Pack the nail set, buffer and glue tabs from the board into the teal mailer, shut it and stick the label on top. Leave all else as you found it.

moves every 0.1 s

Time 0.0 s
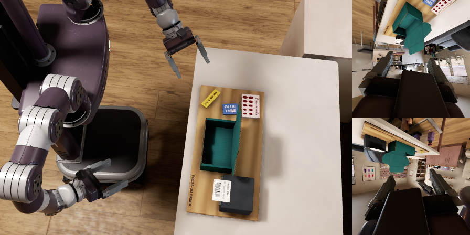C567 R452833341577537551438527574094e407742311 L515799420546565440588474540094e454703467

R500499501 L500499501
B504501494
B514504480
B527507462
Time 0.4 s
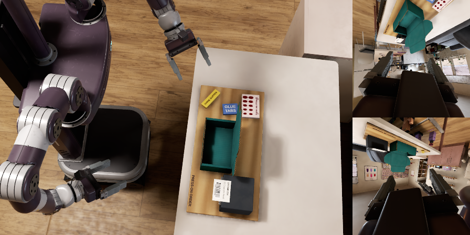C567 R451833340580537548441528576094e406742311 L517799416544565438589474536094e457703466

L504502502 B537510448
B543511440
B543511440
B538510447
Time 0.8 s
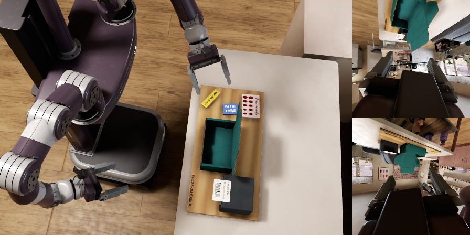C567 R455833337586537534455527585094e404742315 L533800400532565431594475521094e480704460

B527507461
B514504479
hold
hold
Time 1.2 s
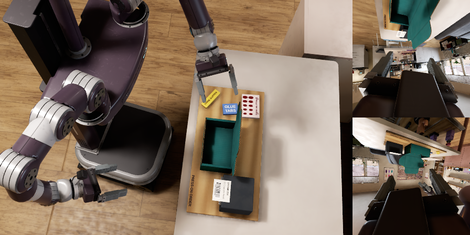C567 R455833335588537529460527587094e402742318 L536800394529565430595474515094e489703456

hold
hold
hold
hold
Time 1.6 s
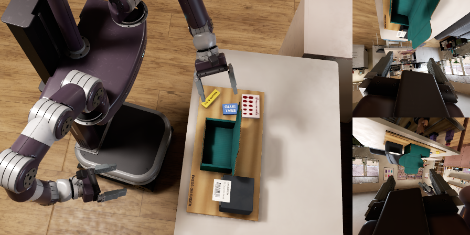C567 R454833335588537529460527587094e402742318 L536799394529565430595474515094e489703456

hold
hold
L508508510501501501492
L518518519502502503500
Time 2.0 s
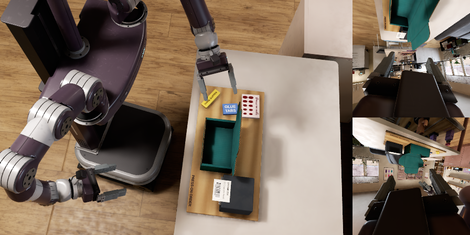C567 R454833335588537529460527587094e402742318 L538802397527566430596475514086e491704456

L526525526503503505500
L529528528504503505500
L529530529504503505500
L528531528504503505500
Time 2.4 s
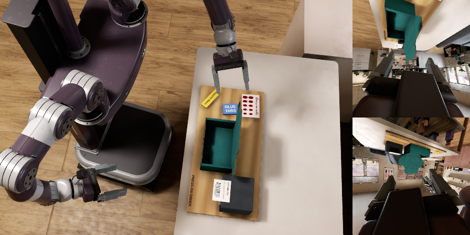C567 R455833335588537529460527587094e402742318 L550814408518571433598482508086e506712459

L528533525504503504500
L527536521504503504500
L525540516505503504500
L524542513505503504500
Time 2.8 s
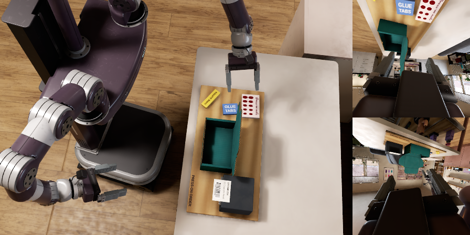C567 R455833335588537529460527587094e402742318 L561831416510577437599489501086e521725461

L522543510504503504500
L522544508504503504500
L522544507504503504500
L521543507504503504500
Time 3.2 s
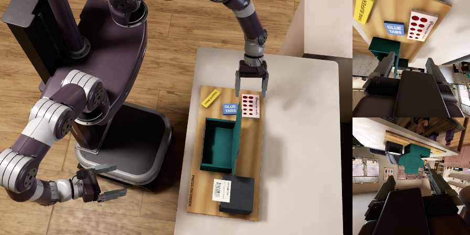C567 R455833335588537529460527587094e402742318 L571850419500581441600496495086e532744462

L519539506504502504500
L516533505503502503500
L509519503
L503506501
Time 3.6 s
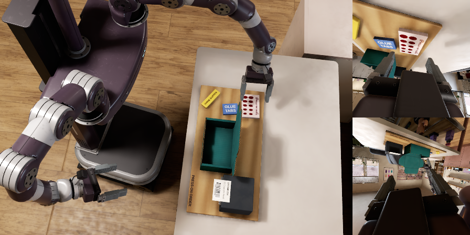C567 R455833335588537529460527587094e402742318 L577862421495583444600501492086e537760462

hold
hold
hold
hold
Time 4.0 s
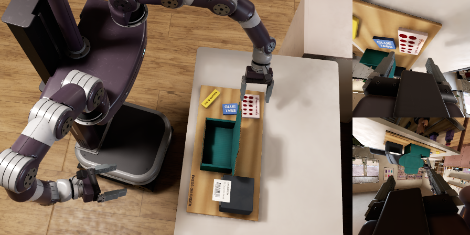C567 R455833335588537529460527587094e402742318 L577862421496583444600500493086e536760462

L500498500
hold
L500498501
hold
hold
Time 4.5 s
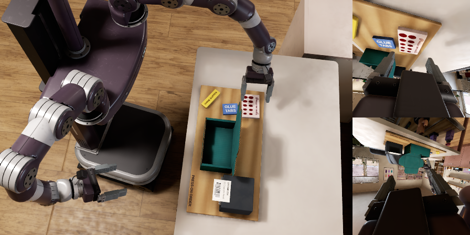C567 R455833335588537529460527587094e402742318 L577861421496583444600500493086e536760462

hold
L498514503
L496529505
L496531504
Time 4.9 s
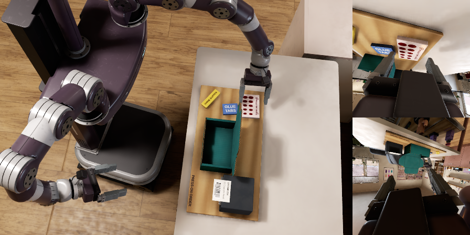C567 R455833335588537529460527587094e402742318 L576869422496583444600500493086e537765462

L498523502
L498512501
hold
L499501501
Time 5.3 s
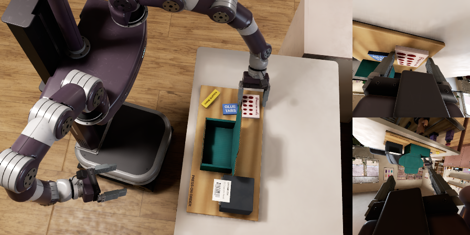C567 R455833335588537529460527587094e402742318 L576874422496583444600499493086e537771462

L499501501500500500481
hold
hold
hold
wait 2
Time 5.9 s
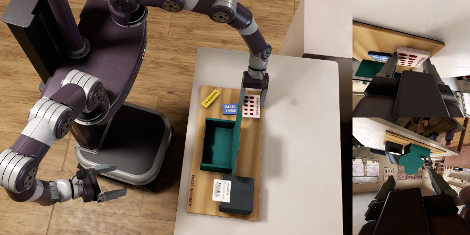C567 R455833335588537529460527587094e402742318 L576874422497583444600499493069e537771462

L497485502
L491469503
L476464503
L458470503500502501500
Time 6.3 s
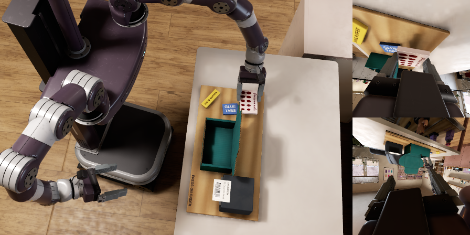C567 R455833335588537529460527587094e402742318 L569863423497583444600499493069e536759463

L448475502
L445479500500502501500
L448483491500502501500
L455486478500503501500
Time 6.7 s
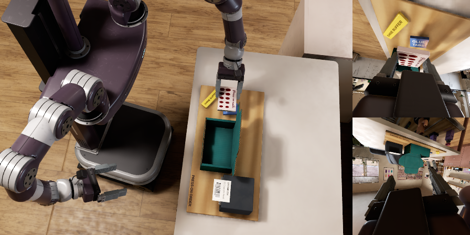C567 R455833335588537529460527587094e402742318 L548855420495583444600500490069e529743460

L470491463
L485495451
L493498445
L495499444
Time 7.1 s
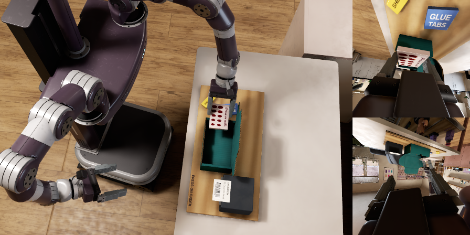C567 R455833335588537529460527587094e402742318 L541854399493583445599500489069e523741446

L495499444
L495499445
L496498449
L497498456
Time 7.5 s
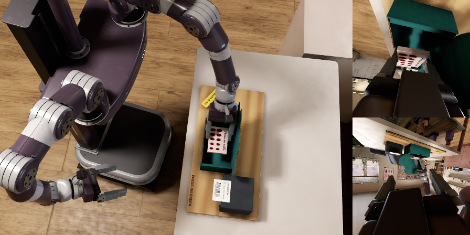C567 R455833335588537529460527587094e402742318 L539854376493583445599501489069e517745431

L498498473499500499500
hold
hold
hold
